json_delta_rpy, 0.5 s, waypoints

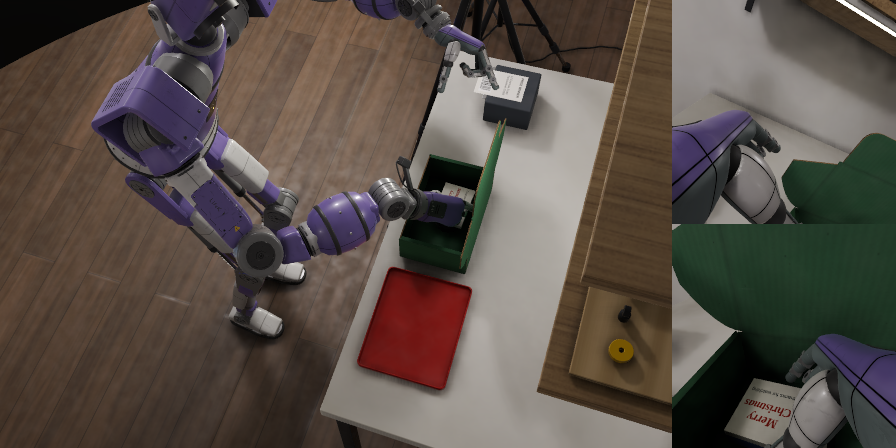R 584 29 42, 2 56 -83, 100 -4 0, 55, tips 15 -1 124, 15 95 125, 7 44 74, -10 40 66. L 561 208 235, 29 -81 -50, -94 -34 0, 71, tips 15 12 123, 15 -104 124, 6 -43 77, -10 -39 69. Base. Camera 786 -908 1654, -24 44 -87, 94 34 -9

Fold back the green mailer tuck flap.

{"right": {"position": {"x": 0.7, "y": -0.3, "z": 70.9}, "grip": 0.29, "thumb": {"thumb_x": -0.7, "thumb_y": 19.2, "thumb_z": 0.1}, "index": {"index_x": 0.0, "index_y": -21.5, "index_z": 0.1}, "middle": {"middle_x": 0.0, "middle_y": 0.0, "middle_z": 0.1}, "ring": {"ring_x": 0.0, "ring_y": 0.0, "ring_z": 0.1}}, "left": {"position": {"x": -0.3, "y": 0.1, "z": 0.4}, "rotation": {"roll": -0.5, "pitch": 0.3, "yaw": 0.2}, "grip": 0.47, "thumb": {"thumb_x": 0.2, "thumb_y": -19.7, "thumb_z": 1.1}, "index": {"index_x": 0.0, "index_y": 13.1, "index_z": 0.3}, "middle": {"middle_x": 0.1, "middle_y": -0.4, "middle_z": -2.6}, "ring": {"ring_x": 0.0, "ring_y": -1.2, "ring_z": -3.7}}, "base": {"forward": -0.2, "left": 0.3, "turn_left": 0.0}}
